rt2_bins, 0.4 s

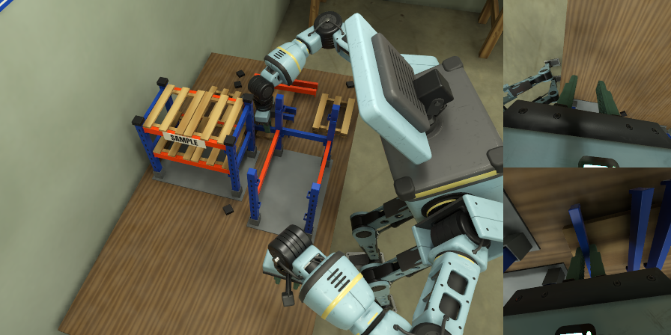R 476 -373 37, -11 3 -99, -31 -95 0, 11. L 476 301 233, 0 1 -100, 94 -35 0, 35. Base. Camera 538 626 1198, 1 -58 -82, -100 5 -4

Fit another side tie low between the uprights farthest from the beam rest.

0 128 128 147 128 128 128 255 128 128 128 128 128 128 175 128 128 128
